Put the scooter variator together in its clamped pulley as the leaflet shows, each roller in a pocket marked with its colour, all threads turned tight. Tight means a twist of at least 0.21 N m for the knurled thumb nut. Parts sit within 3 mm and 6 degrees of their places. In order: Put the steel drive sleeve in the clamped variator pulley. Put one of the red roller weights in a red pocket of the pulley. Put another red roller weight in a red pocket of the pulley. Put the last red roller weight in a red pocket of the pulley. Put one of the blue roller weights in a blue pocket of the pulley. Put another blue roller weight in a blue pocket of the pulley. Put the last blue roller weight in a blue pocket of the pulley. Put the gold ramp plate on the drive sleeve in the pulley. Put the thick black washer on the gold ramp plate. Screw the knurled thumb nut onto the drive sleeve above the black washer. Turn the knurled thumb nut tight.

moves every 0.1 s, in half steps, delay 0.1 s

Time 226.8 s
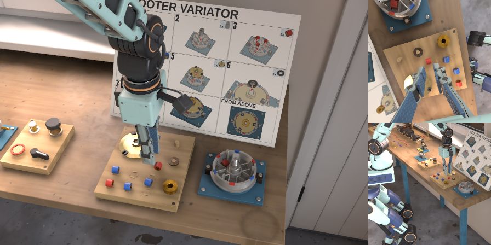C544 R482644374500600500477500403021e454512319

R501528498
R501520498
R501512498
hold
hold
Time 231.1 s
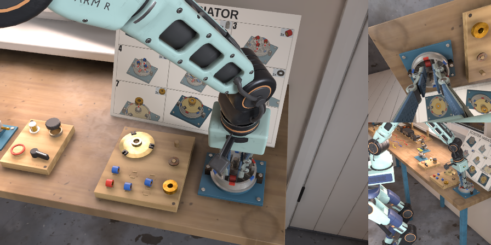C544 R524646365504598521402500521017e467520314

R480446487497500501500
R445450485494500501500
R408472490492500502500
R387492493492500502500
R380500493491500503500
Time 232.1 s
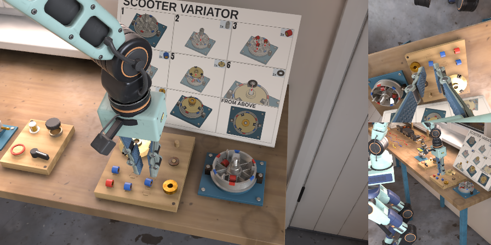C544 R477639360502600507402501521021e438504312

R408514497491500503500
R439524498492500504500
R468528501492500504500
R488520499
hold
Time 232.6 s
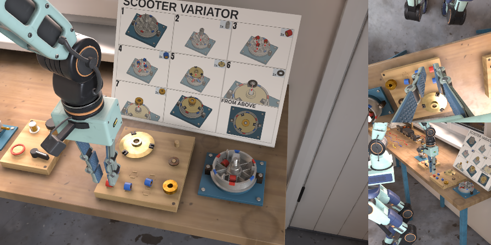C544 R460644359500600499402500521021e432503315

hold
hold
R499514502
R499526502
R499528502
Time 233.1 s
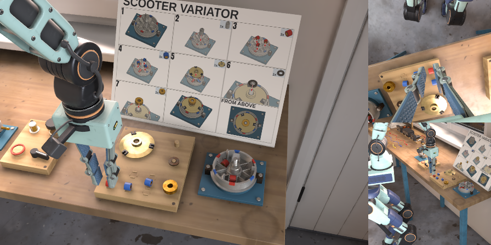C544 R459646359500600499402500521021e433503317

R499520502
R499510502
R500504500
hold
R500500500
R500500500500500500488
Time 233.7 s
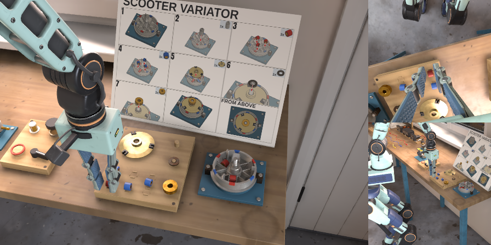C544 R459650359500600499402500521021e436505320

hold
R500500500
hold
R500494500500502500500
R502468501499506502496
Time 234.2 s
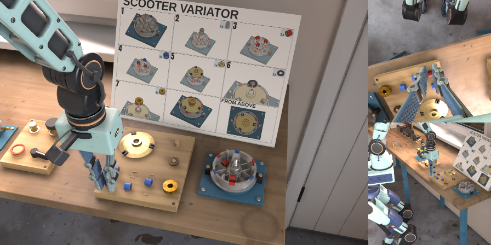C544 R459650359500600499402500521013e436505320

R509442501499512502504
R536430504498520503500
R567436511498528506500
R599462518497534508500
R615488519494538508500
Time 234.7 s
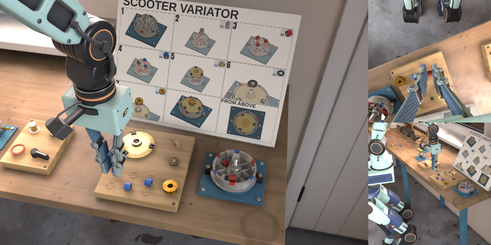C544 R466636361497600499407498535013e432502314

R623502521493542507500e582540540
R624504520494544506500
R625504518494544506500
R622502519494542506500
R622502519492542504500
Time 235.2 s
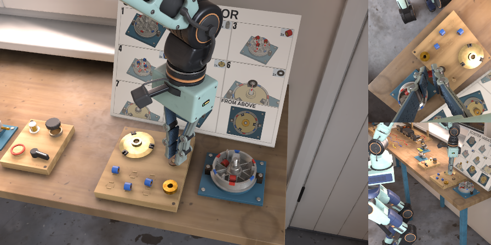C544 R502634367487599495430494571013e457517326

R619504519492542504500
R609510517492540504500
R589516514493536503500
R555528508492532502500
R521534504494526501500
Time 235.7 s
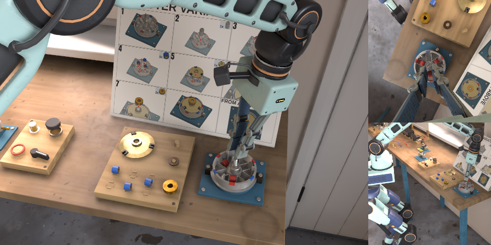C544 R528636371480598493458498591013e473535334

R504524501496514499500
R500506500498506499500
hold
hold
R497512501
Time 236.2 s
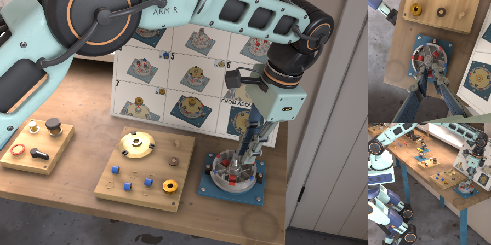C544 R531640372478597492470501595013e476541336

R494524501
R494528501502498501500
R496520502
R497510501
hold
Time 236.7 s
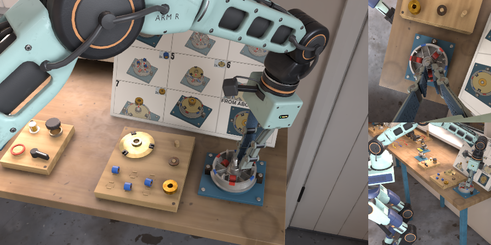C544 R530645372478597493469500595013e476542336

R500500500
hold
R500500500500500500510
R500500500500500500504
hold
hold
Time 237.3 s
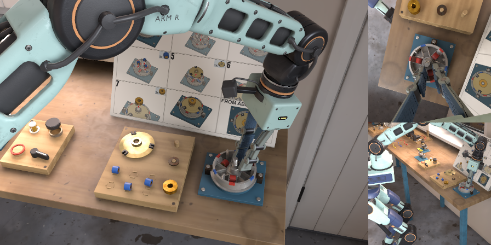C544 R530646372478597493469500595017e476542336

hold
hold
R500470500501496498504
R493444500502490497500
R453450491506478494500
R410478481509466494500
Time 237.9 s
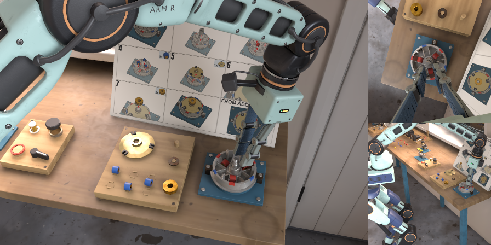C544 R529640372479598493466499594021e474538335

R385492474510458492500
R379500473510452492500
R377506471508448491500
R379508473508448491500
R391510473506450492500
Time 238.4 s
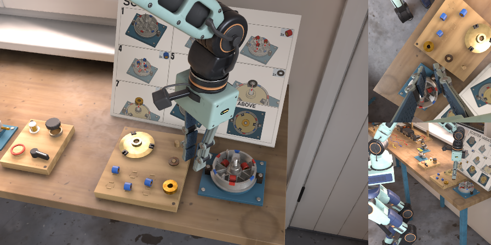C544 R501638365490599496432496573021e454515325

R407514477506454492500
R435524486504458493500
R463528490502464494500
R487520498499480497500
hold
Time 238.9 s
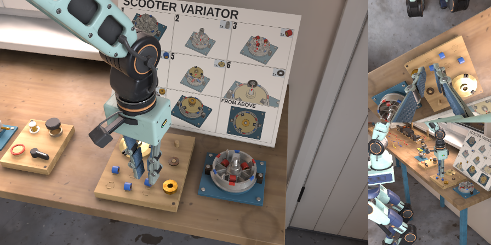C544 R480643360500600499408500539021e442507318

hold
hold
R500514500500500500500
R500526500
R498528499
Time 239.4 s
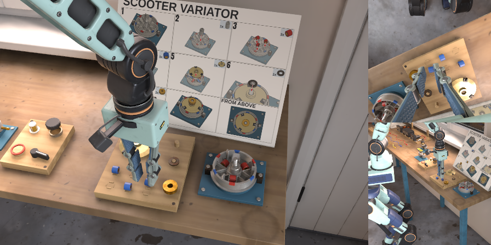C544 R479645360500600499407500536021e443507319

R498522499
R500512500
hold
hold
hold
R500500500500500500488
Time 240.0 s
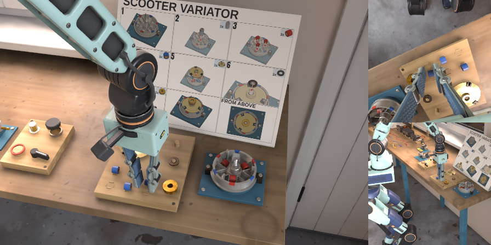C544 R479650360500600499407500536021e445509322

hold
hold
hold
hold
hold
R500482500500500500496
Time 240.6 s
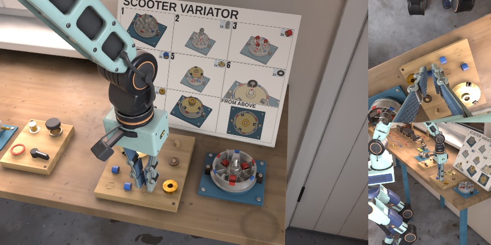C544 R479650360500600499407500536013e445509322

R502452501497498501504
R522432507494496501500
R556430520492494502500
R587450531491492503500
R609478539488492504500
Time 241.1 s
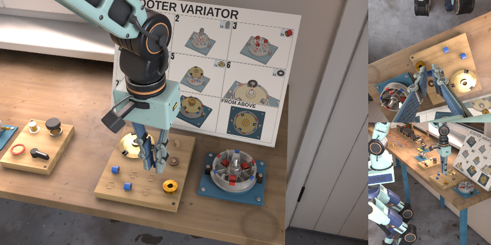C544 R487635363499600495406501533013e442507318

R619500541488492504500
R624506541488492504500
R619508538489492502500
R605512534490492501500
R580522524490492501500
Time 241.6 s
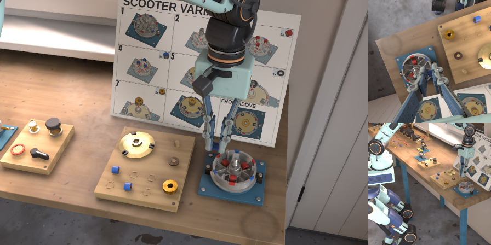C544 R520635374495598482403499525013e465528334

R546536511492492502500
R517534499496494499500
R504516498
hold
hold
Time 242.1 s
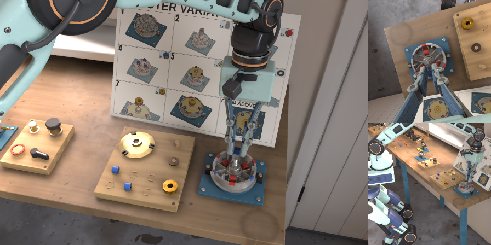C544 R527640376495597478402500521013e470536338

hold
R499514497
R499526494497500501500
R499528494
R499520497
